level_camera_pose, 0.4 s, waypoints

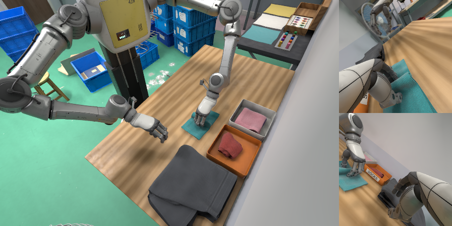R -92 676 415, 35 92 -17, 83 -39 -40, 40, tips 14 23 134, 25 79 135, 7 79 135, -11 79 132. L 120 780 573, -1 100 -2, 59 3 81, 32, tips 15 -28 133, 24 -76 135, 7 -78 135, -11 -76 131. Base. Camera 1601, -5 78 63, 100 7 0
R477669354535592483583461460040t500500500i500500500m500500500r500500500 L530695393499600498559503581032t500500500i500500500m500500500r500500500 B500500500

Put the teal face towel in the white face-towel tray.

R477669354536592483582460460039 L531695394499600498559502581027t500494499i500504500m500502500r500502500 B500501500
